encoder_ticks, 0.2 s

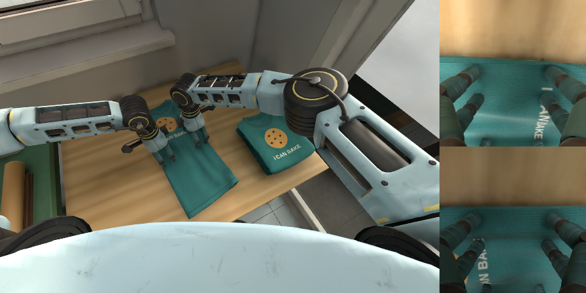R joints 84 -12 -111 57 97 -69 -147, 462 107 26, -1 2 -100, -81 -58 0, 71, tips 18 -44 131, 19 44 131, -19 43 131, -19 -43 131. L joints 77 60 -102 120 -108 72 98, 386 214 26, 1 -2 -100, 81 58 0, 71, tips 18 44 131, 19 -44 131, -19 -44 131, -19 43 131. Torso joints 659. Base. Camera 118 4 580, 47 1 -88, 3 -100 0
3001,1915,784,2693,3149,1261,371,71,18,-44,131,19,44,131,-19,43,131,-19,-43,131,2922,2735,883,3408,816,2862,3166,71,18,44,131,19,-44,131,-19,-44,131,-19,43,131,659,0,0,2048

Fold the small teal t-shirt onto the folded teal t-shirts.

2995,1912,782,2686,3147,1263,369,72,18,-44,131,19,44,131,-19,44,131,-19,-44,131,2918,2732,881,3404,812,2858,3167,71,18,44,131,19,-44,131,-19,-44,131,-19,44,131,659,0,0,2048
